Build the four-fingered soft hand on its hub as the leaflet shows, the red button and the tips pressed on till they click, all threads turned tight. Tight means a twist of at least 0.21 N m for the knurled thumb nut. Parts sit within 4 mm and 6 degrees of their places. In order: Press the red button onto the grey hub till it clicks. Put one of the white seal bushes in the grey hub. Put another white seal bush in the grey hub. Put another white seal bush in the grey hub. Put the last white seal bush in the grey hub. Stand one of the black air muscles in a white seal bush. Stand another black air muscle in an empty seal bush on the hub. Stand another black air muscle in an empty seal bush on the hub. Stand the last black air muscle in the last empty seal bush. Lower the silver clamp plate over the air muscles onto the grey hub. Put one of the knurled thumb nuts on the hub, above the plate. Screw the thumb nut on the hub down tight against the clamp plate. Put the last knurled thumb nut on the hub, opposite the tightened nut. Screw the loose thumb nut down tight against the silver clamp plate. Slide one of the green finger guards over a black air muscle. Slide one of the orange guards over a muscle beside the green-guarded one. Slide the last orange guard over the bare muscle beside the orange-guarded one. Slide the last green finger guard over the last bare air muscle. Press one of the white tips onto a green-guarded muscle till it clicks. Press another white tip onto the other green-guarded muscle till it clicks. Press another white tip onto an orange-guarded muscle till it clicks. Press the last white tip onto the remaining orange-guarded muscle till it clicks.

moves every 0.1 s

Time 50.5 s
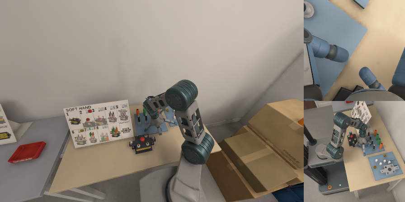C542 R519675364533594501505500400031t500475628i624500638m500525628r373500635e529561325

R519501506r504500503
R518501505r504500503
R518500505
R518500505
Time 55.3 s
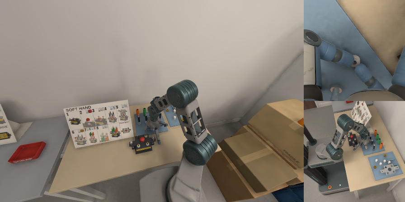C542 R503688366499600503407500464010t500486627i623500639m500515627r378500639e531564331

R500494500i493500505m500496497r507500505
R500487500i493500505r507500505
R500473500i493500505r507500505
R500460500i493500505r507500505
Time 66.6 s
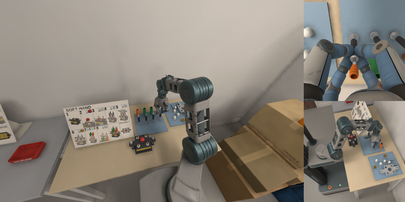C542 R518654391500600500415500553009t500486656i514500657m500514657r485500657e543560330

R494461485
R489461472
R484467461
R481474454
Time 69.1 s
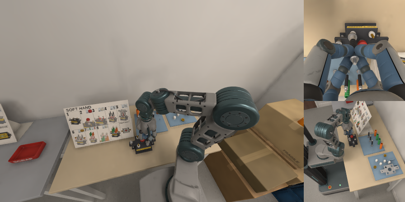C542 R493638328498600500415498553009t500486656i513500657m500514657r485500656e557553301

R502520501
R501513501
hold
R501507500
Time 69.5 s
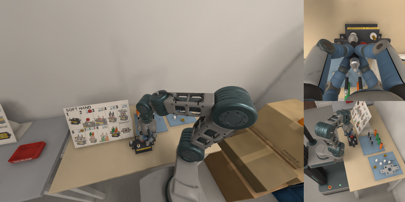C542 R493641328498600500415498553009t500486656i513500656m500514657r485500656e557553301

R500506500
R501502500
R501498500
R500494500
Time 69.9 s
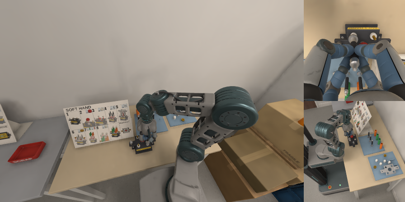C542 R493641327498600500415499553009t500486656i514500657m500514657r485500656e557553300

R500490500
hold
hold
hold
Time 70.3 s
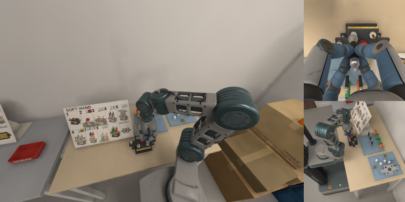C542 R493639327499600500415499553009t500486656i514500657m500514657r485500656e558553300

hold
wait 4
R500503500501500501500
R500506501501500503500
R500504500
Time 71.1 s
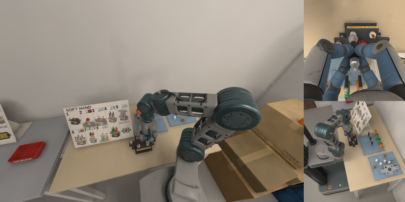C542 R493640327497600501415497553009t500486656i514500657m500514657r485500656e559553300

R500501500
hold
hold
R500502500
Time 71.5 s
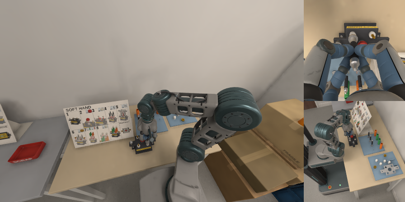C542 R493640327496600501415496553009t500486656i514500657m500514657r485500656e559553299

R500504500
R500505500
R500505500
R500506500
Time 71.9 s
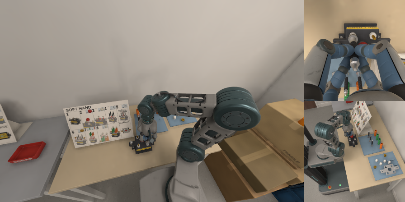C542 R493643327496600501415496553009t500486656i514500657m500514657r485500656e558553300

R500508500
R500511500
R501512500
R500508500
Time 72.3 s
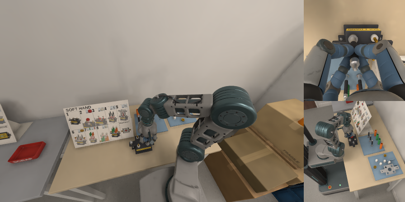C542 R493647328496600501415496553009t500486656i514500657m500514657r485500656e557553301

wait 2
R500501500t500513493i479500487m500478487r521500488
Rt500504498i492500496m500492496r507500496
R500500500t500499500i501500500m500501500r499500500
R500499500t500497500i503500500m500503500r497500500
R500493500t500495500i505500500m500505500r495500500
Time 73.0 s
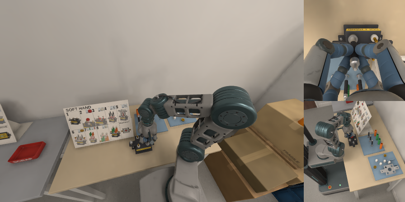C542 R493647327496600501415496553014t500484656i516500657m500517657r483500657e557553300

R500485500t500486500i515500499m500515499r486500500
R500473500t500487501i514500500m500513500
R500464502t500491501i510500500r491500500
R502460512t500497501i504500501r497500501
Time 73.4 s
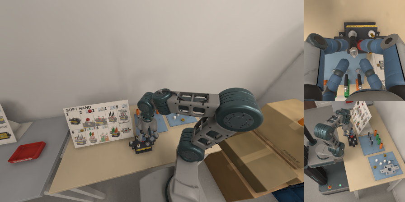C542 R493636328496600501415496553039t500471657i529500657m500529657r471500657e560553299

R504464525500501499500
R507481539
R508499549500500498500
R509512554
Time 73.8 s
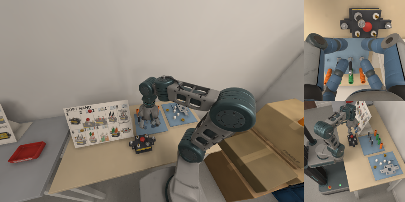C542 R496627342497600500415497553041t500470657i530500658m500530657r470500658e555552300

R509518554
R510521552501500499500
R510523551
R509525551501500499500
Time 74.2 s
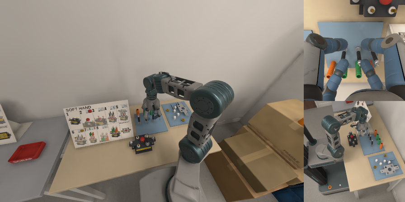C542 R499636364498600499415499553041t500470657i530500658m500530657r470500658e545552311

R509525551501500498500
R508525547
R507524540
R505520527
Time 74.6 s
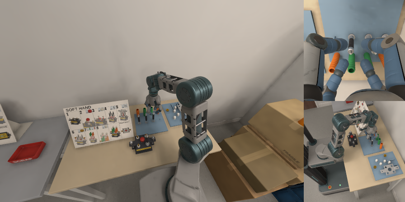C542 R503646384500600499415500553041t500470657i530500658m500530657r470500658e538557325

R503514515
R501508506
hold
hold
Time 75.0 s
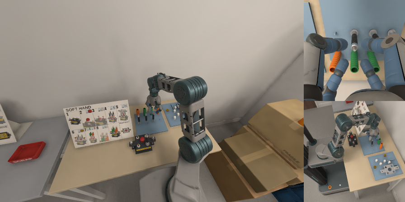C542 R503650388500600500415500553041t500470657i530500658m500530657r470500658e536558329

hold
R500504500t500504500i495500500m500496500r505500500
R500510501
R499518501t500504500i495500500m500496500r505500500
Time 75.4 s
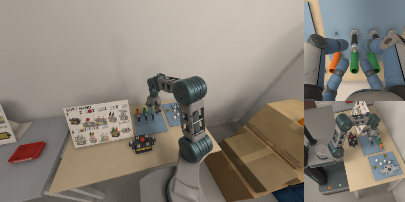C542 R503652388500600500415500553036t500473657i527500658m500528657r473500658e536559329

R499523501t500504500i495500500m500496500r505500500
R500520500t500504500i495500500m500496500r505500500
R500513500t500504500i495500500m500496500r505500500
R500506499t500504500i495500500m500496500r505500500
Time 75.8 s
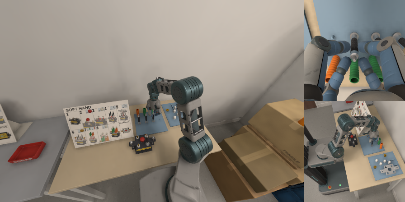C542 R503660388500600500415500553027t500477657i522500658m500524657r479500658e534561332

Rt500504500i495500500m500496500r505500500
Rt500504500i495500500m500496500r505500500
Rt500505500i494500500m500496500r506500500
Rt500505500i494500500m500495500r506500500
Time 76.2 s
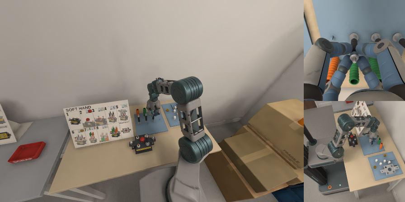C542 R503660388500600500415500553018t500482657i517500658m500519657r484500658e534561332

Rt500505500i499500499m500495500r501500499
Rt500499500i500500499m500495500r500500499
Rt500501500i497500499m500499500r503500499
R500499500t500508496i485500493m500489494r515500493
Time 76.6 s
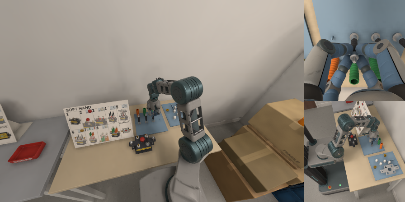C542 R503660388500600500415500553014t500483658i517500658m500516658r484500658e534561332

R500494500t500516491i475500486m500479487r526500486
R500486500t500521487i468500479m500472481r532500479e505499496
R499474497
R497463491t500519489i469500480
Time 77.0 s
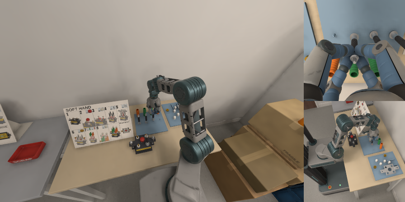C542 R503654387500600500415500553009t500486657i514500658m500515657r486500658e536560330

R491461478
R486464466
R484470457
R482476453
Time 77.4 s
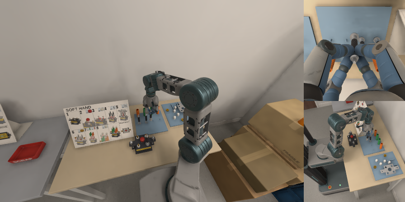C542 R497638372499600501415499553009t500486657i514500658m500514657r486500658e540554318

R481482450
R480486449
R480488448
R479490448
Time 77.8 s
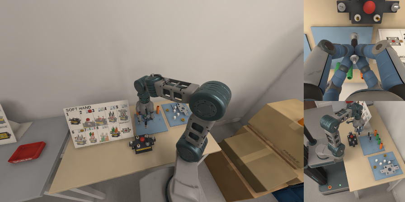C542 R489632351500600501415499553009t500486657i514500658m500514657r486500658e544552307

R479493448
R480496448
R481501452
R484506458
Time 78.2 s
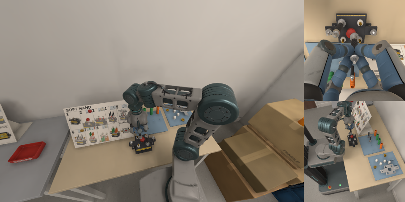C542 R481631330500600502415499553009t500486657i514500658m500514657r486500658e548552304

R489511472498500500500
R494513486
R498509495
hold
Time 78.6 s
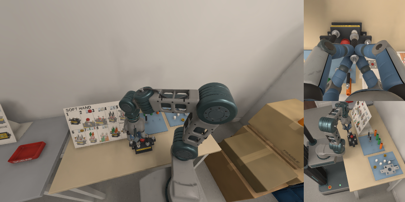C542 R479635324500600500415500553009t500486657i514500658m500514657r486500658e546552304

hold
hold
R500504501
R500508501
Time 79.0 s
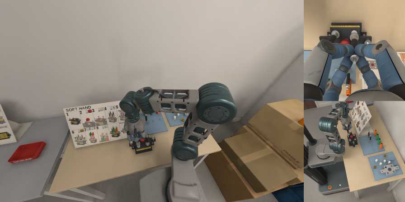C542 R479636324500600500415500553009t500486657i514500658m500514657r486500658e546552304

R500511501
R500512501
R500514500
R500515500
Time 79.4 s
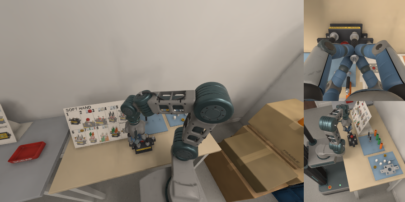C542 R479641324500600500415500553009t500486657i514500658m500514657r486500658e544552305

R500510500
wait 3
Rt500509495i484500491m500485492r516500491
R500500500t500500501i501500500m500501500r499500500
R500499500t500498500i502500500m500502500r498500500
